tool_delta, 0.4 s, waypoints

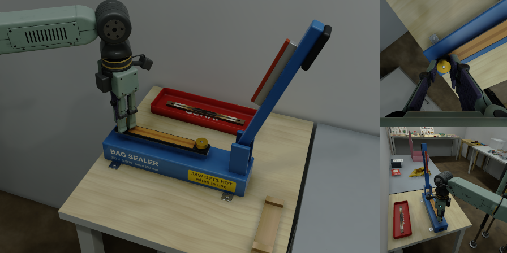R -139 630 795, 1 100 1, 63 0 -78, 26. Base. Camera 736, 2 63 77, 100 -3 0

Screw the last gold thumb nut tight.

R499500500499500604490 B499500500
